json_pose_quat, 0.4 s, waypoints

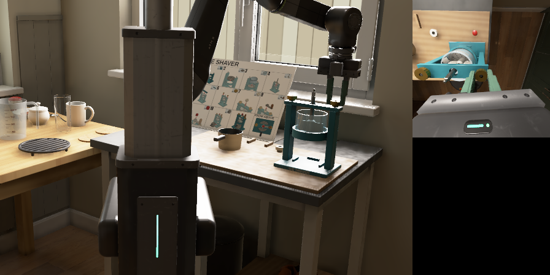R 242 -507 232, 1 0 -100, -55 -83 -1, 27. Base. Camera -1136 -4 505, 96 -9 -27, -9 -100 3
{"arm": {"position": [0.242, -0.507, 0.232], "rotation": [0.002, -0.957, 0.289, -0.004], "gripper": 0.027}, "base": [0.000, 0.000, 0.000]}

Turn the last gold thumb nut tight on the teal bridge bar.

{"arm": {"position": [0.242, -0.507, 0.233], "rotation": [0.002, -0.906, 0.423, -0.004], "gripper": 0.037}}
